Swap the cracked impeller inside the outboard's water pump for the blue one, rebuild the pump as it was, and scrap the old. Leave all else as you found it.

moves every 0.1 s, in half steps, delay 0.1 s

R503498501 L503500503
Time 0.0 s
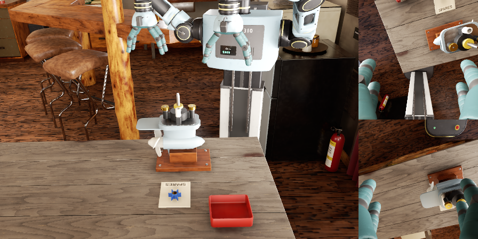C528 R464582539500600500595500470112t519434631i519566631m481566631r481434631e453535615 L531577488500600500405500530112t519566631i519434631m481434631r481566631e599537522

B500497502
B501490506
L501498502 B502480511
B503471517
B504462522
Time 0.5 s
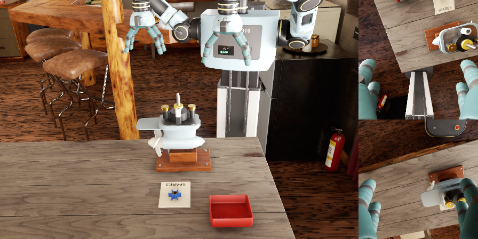C528 R463581538500600500596500471112t519434631i519566631m481566631r481434631e449535614 L530577488499600500404499529112t519566631i519434631m481434631r481566631e596537524

R494502505 B505455527
B505449530
B506445532
B507442534
B507442534
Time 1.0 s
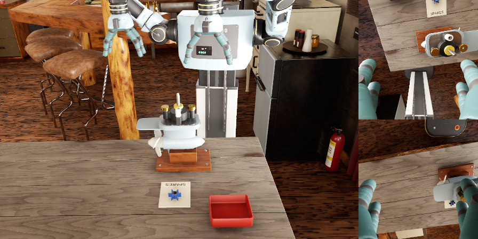C528 R444582533500600500598500481112t519434631i519566631m481566631r481434631e424535607 L517577490500600500402500519112t519566631i519434631m481434631r481566631e579537532

B506443534
B506446532
B506450529
B505456525
B503464521
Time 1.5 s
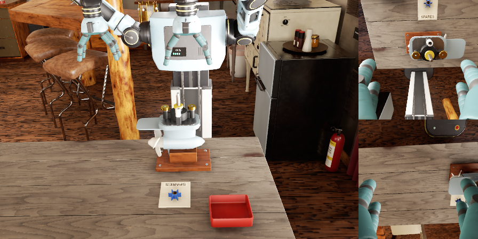C528 R422582523500600500600500494112t519434631i519566631m481566631r481434631e395535594 L500577490500600500400500506112t519566631i519434631m481434631r481566631e559537539

B502473517
B502482511
B501491505
hold
hold
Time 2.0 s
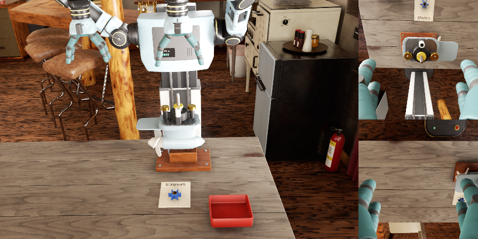C528 R416582519500600500600500499112t519434631i519566631m481566631r481434631e383535587 L494577489500600500400500501112t519566631i519434631m481434631r481566631e550537541

hold
hold
hold
hold
R499496503499500498500
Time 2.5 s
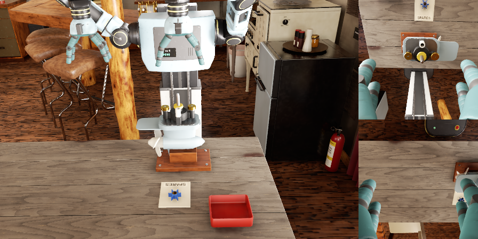C528 R416582519500600500600500499112t519434631i519566631m481566631r481434631e383535588 L495577489500600500400500501112t519566631i519434631m481434631r481566631e549537541

R494492507496500495500
R484486509492500493500
R473482512490500487500e476526529
R463480515487498482500e470536535
R459480516484496479500e463550539
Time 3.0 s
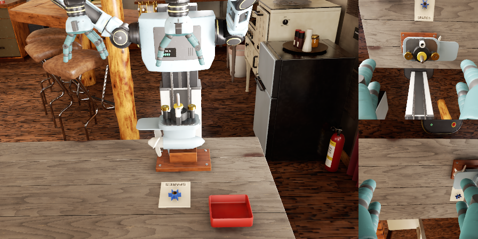C528 R413580519505600496600495499112t519434631i519566631m481566631r481434631e380538591 L495577489500600500400500501112t519566631i519434631m481434631r481566631e549537541

R460482518481492473500e456568539
R464486516478488470500e454582534
R473490514476480467500e454596520
R486492508474472466500e457608506
R504494500472464467500e463612486
